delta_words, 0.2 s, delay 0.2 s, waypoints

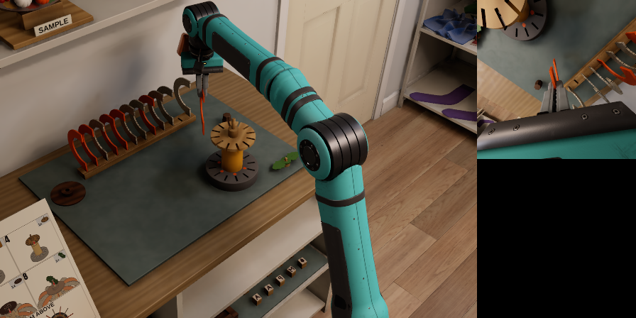R -72 1004 1448, 0 100 -2, -98 -1 -17, 3. Base. Camera 1176, 2 65 76, 100 -3 0

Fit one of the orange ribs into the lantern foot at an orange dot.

R right 79 up 12 near 56 cw 30 close 3 B500501500
